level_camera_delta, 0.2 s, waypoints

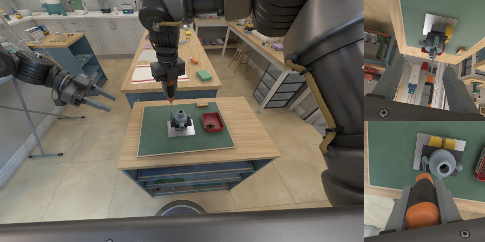R -48 301 412, -1 100 2, 88 0 48, 29. L -274 308 352, 75 66 3, -5 0 100, 52. Base. Head -2 50. Camera 567, 0 76 65, 100 0 0

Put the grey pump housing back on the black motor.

R501505501500504499471 L500501501500500500500 B500500500
